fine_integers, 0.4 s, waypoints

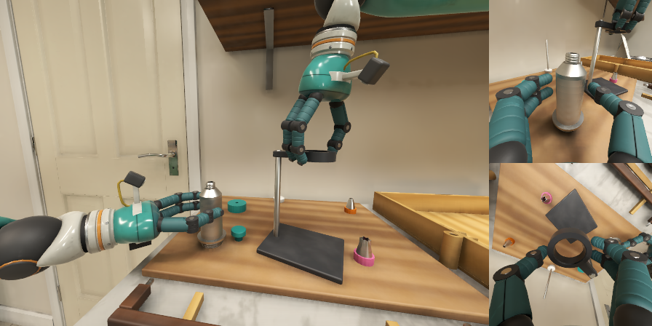R 474 -189 201, 13 3 -99, -26 96 0, 63, tips 0 -42 146, 12 39 147, -12 37 146. L 531 0 92, 36 -93 1, -93 -36 1, 54, tips 0 36 146, 12 -35 147, -12 -35 147. Base. Head -10 8. Camera 199 -16 225, 98 -17 -14, -17 -99 0
47376,-18941,20076,-3992,29805,232,6325,0,-4236,14557,1151,3851,14655,-1152,3748,14641,53066,1,9201,14732,-9959,14728,5370,0,3577,14570,1151,-3504,14651,-1152,-3504,14651,0,0,0,-1733,1399

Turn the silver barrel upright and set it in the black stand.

47345,-18950,20121,-3993,29811,220,7265,0,-4536,14557,1152,4422,14651,-1152,4408,14638,53066,1,9302,14729,-9963,14739,4471,0,3093,14569,1151,-3004,14651,-1151,-3004,14651,-17,-15,-2,-1722,1394
